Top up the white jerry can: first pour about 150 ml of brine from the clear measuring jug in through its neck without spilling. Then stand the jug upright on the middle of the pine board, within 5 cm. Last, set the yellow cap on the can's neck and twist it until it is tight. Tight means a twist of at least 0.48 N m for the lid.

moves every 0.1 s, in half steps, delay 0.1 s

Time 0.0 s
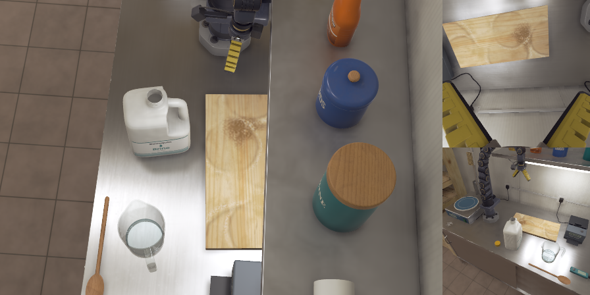C568 R518816441493600496526505596088e521766491

hold
R497504497500506500500
R492508491499514499496
R486516481498532494500
R479524470496550493496
R471530461493564493500
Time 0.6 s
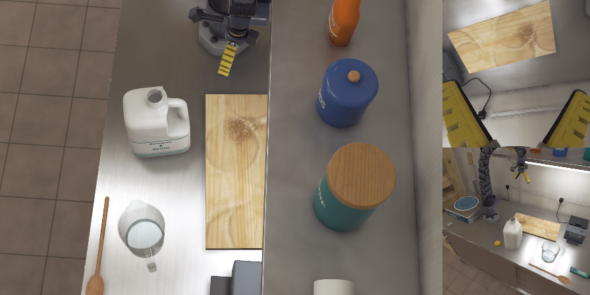C568 R515819437496600496548506588081e519767487

R467534457492572491496
R466538455494576490500
R466538455494576490495
R466538455494576490500
R466536455494576490495
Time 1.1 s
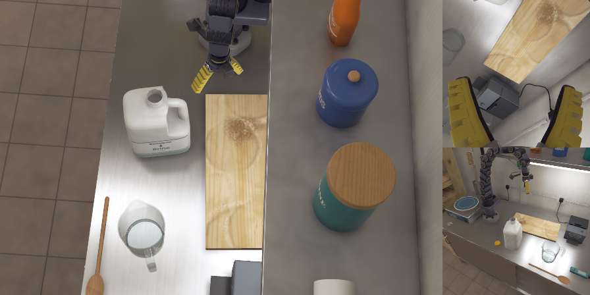C568 R505829425500600491593503536074e513773477

R465538454495578491500
R466538455496578490496
R466536455495576488500
R467536454494576487495
R469538456495576486500
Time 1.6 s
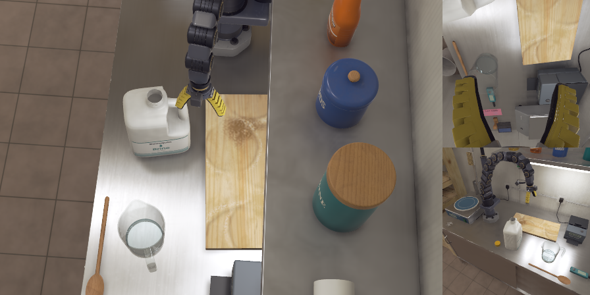C568 R496840412503599486593492464064e507780466

R467536457498576486495
R466536458500576484500
R466538455498576483495
R466534455497576484500
R467536457498576483494
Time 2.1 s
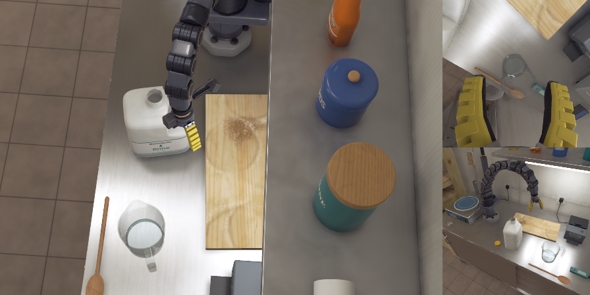C568 R487850400506598481545481413057e498790455

R469534458498574480500
R467536457498576480495
R467536457498576480500
R469538458498576480495
R470540460498574480500
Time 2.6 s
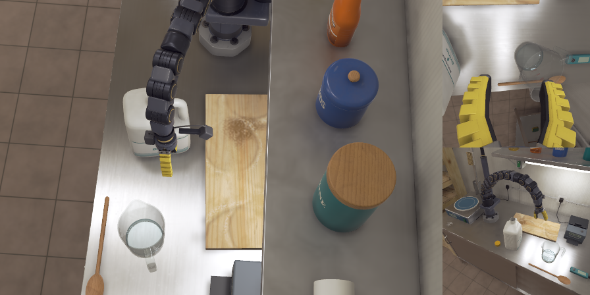C568 R478860388508596475473478406047e488801446

R474548462498574480497
R481554463500574479500
R488562465499576477497
R493572471501572477500
R501574477501564477500
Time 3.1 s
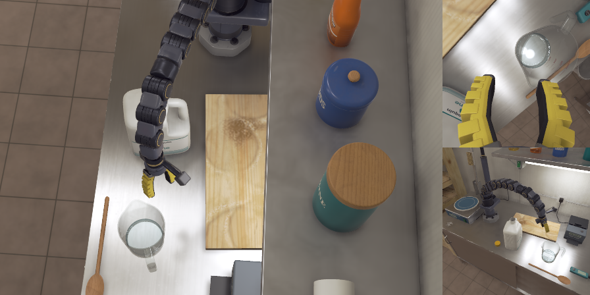C568 R473876379509595470416491446044e484815439

R504564483500550482500
R503542492499534487500
R502518493498518494500
R501506499499508499500
hold
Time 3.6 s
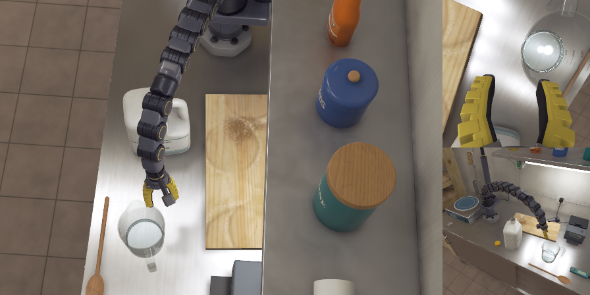C568 R474886376509594467404500473044e484821436

R500500500
hold
R499506499
R499516496500498500497
R498536489
R497556479500500500494
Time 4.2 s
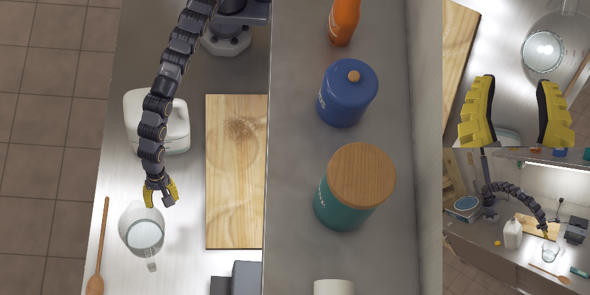C568 R474888375510594467404500472043e483825435

R496568474
R499570474500502500493
R502568475
R504562475500500500496
R504548480
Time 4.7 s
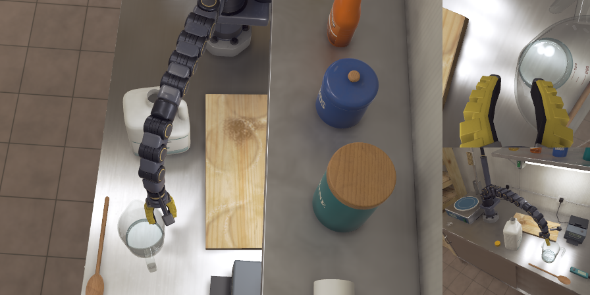C568 R474906369509594467404500473032e483844428

R503534492
R500514497
R500508500
hold
R500502500500500500468
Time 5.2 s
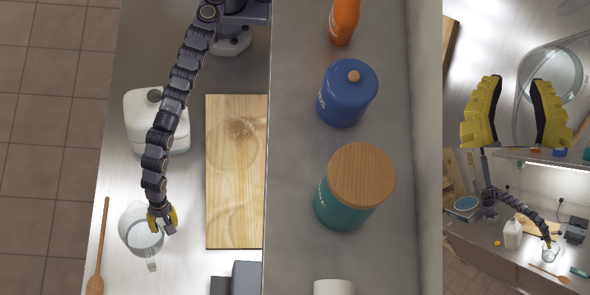C568 R474913367509594467404500473032e483850427

hold
hold
hold
R501502501
hold
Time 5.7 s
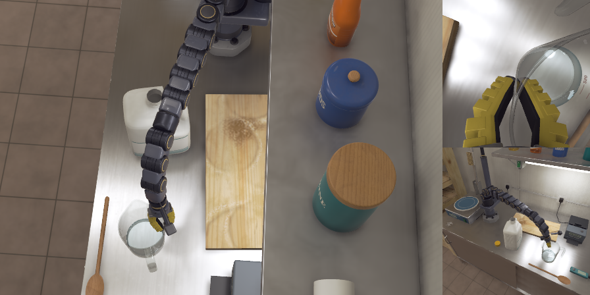C568 R474912367509594467404500473000e483849427

hold
hold
R501496501
R503490503
R501474504500498500500
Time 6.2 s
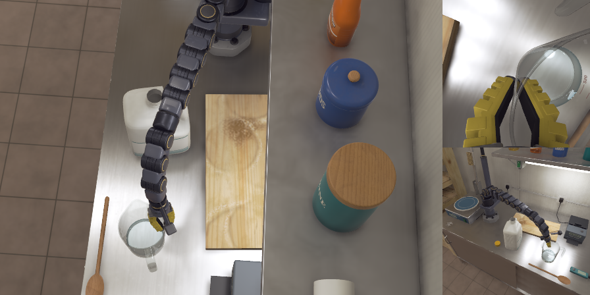C568 R474912367510594467404500473000e483848428

R502460506
R504444507499496501500
R506430510499494501500
R510422520499492501500
R515414529496488501500
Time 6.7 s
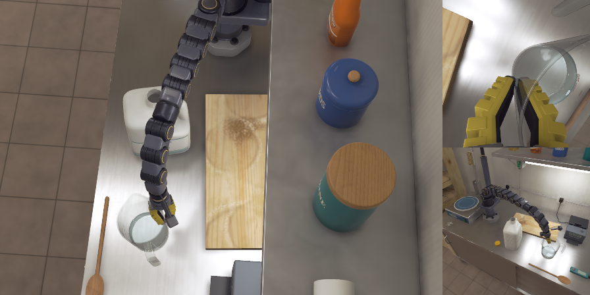C568 R476899370511594468405501469000e484833431

R523420544492484499500
R529428557489482499500
R534440569487480501500
R538452573487478501500e526422565
R538456579484478500500e527430570
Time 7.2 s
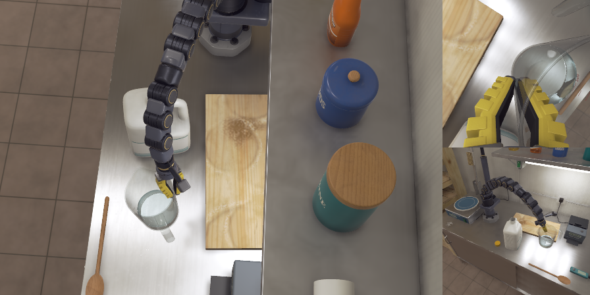C568 R483880384517591461411497455000e487809446

R548458594482472497500e528428580
R542452599480474499500
R538454592480476499500
R547456587482474497500
R542456583482476497500
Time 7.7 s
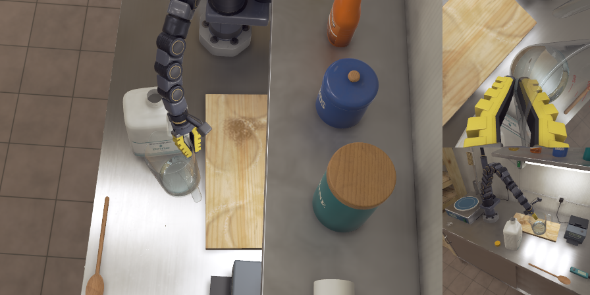C568 R494868408528583452423490437000e489793470

R535460576479478494500
R524464564475482490500
R511472549474486488500
R502480536475488487500
R496484525475492484500
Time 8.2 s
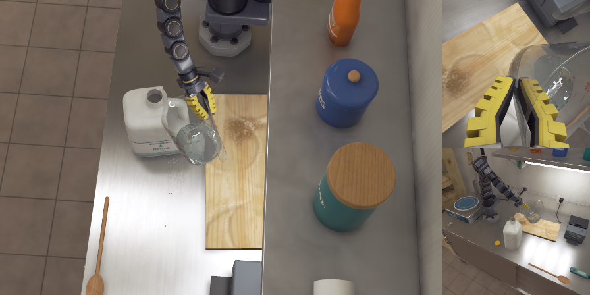C568 R501859425543569442434481428000e477793493

R492486518475496484500
R488490513477498486500
R487492512477498486500
R488492511478496487500
R489492512480496486500
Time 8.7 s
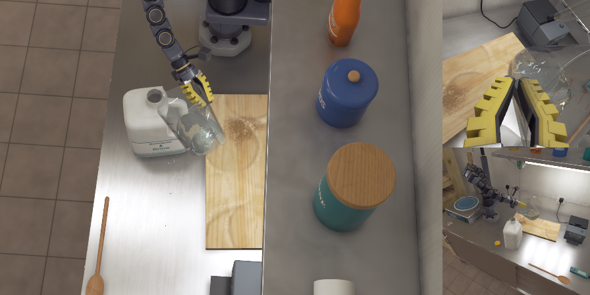C568 R499856430554548431433475430000e464806505

R491494511482498489500
R493494507485498492500
R494494505489498494500
R496496504493500495500
R499498501496500498500e497502500
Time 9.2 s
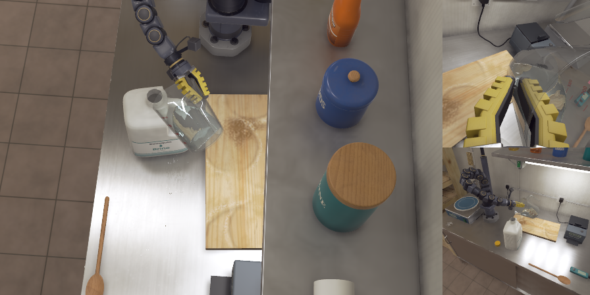C568 R497855432560534427432472432001e459814510

hold
hold
hold
hold
hold
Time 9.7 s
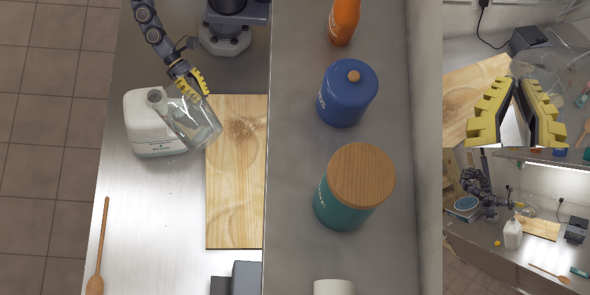C568 R497855432560533427432472432001e459814510

hold
hold
R499500501497500500500
hold
hold
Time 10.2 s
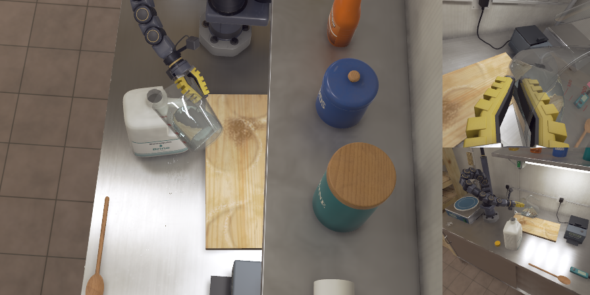C568 R497855432560532427432472432001e459814510

R500498500
hold
hold
hold
hold
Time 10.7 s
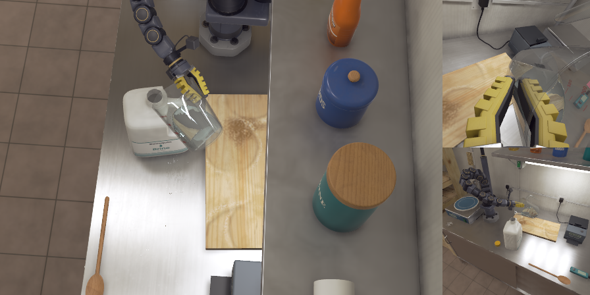C568 R497855432560533427432472432001e459814510

hold
hold
hold
hold
hold
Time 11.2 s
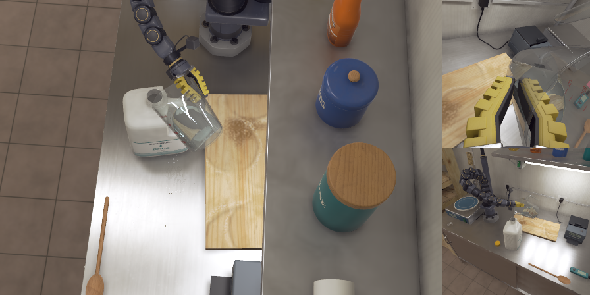C568 R497855432560533427432472432001e459814510

R497500500497500497500e499500499
R497502500496502496500e496502498
R496502501496502496500e496508501
R496502501496500496500e493512504
R496502501495500494500e491514502
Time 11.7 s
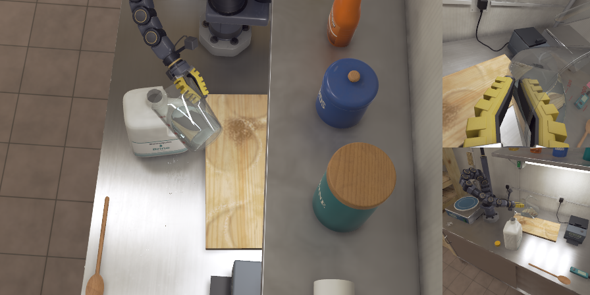C568 R496856432560530426431473433001e458815510

R496502501495502494500e493512504
R497502503495502494500
R497504503495500494500
R496504501495500494500
R496504501496500496500e493508498
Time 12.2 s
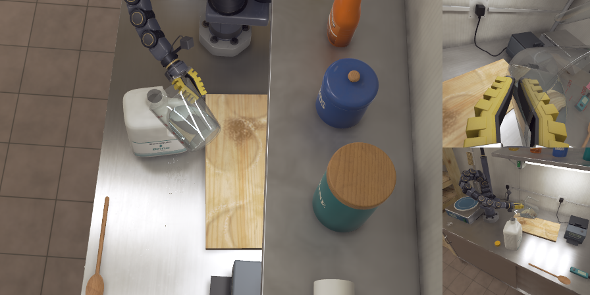C568 R495857432561523425429475434001e456819511

R496504501496500496500e493504495
R496504501495502494500e493508498
R496500501495502494500e494508500
R496500501495500497500
R497500503495498497500
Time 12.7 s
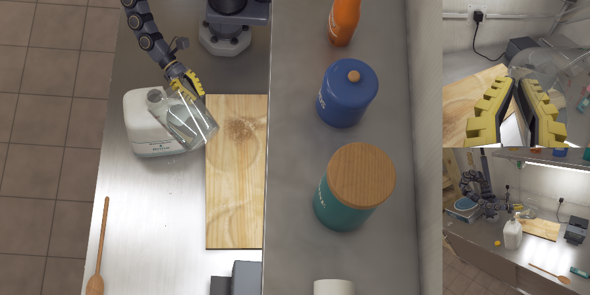C568 R494858433562518423427477436001e454821510

R499498501495498497500
R499498501496500496500e496500496
R499498501496500496500
R499500501495500497500
R499498501
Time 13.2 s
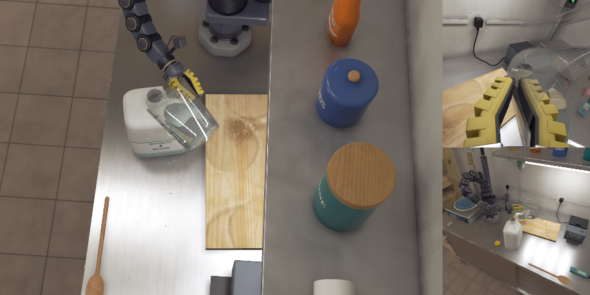C568 R493858433563513423427477436001e453822509

R499498501496498498500
R499498501496498498500
R500498500496500498500
R500496500497500497500
R499496501497500497500
